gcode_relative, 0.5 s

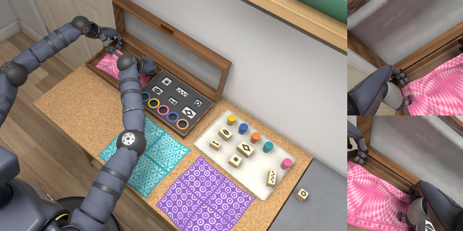R 734 54 29, 1 10 -99, 100 -9 0, 25, tips 15 19 124, 15 75 126, 6 44 71, -10 40 66, -21 39 59. L 775 248 28, -1 -13 -99, -100 9 0, 35, tips 15 -21 124, 24 -72 125, 7 -71 126, -10 -41 63, -22 -40 58. Base. Camera 123 -504 1081, 43 27 -86, 57 -82 2

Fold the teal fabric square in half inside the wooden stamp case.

T1 G91 G1 X5.1 Y-0.7 Z2.7 A-0.1 B-1.2 C-0.3 S24.8
T1 M100 (middle) 0.1 0.0 1.4
T2 G91 G1 X1.2 Y-0.8 Z5.8 A0.0 B0.0 C0.0 S34.0
T2 M100 (ring) 0.0 0.8 1.6
T2 M100 (little) -0.2 0.1 0.9
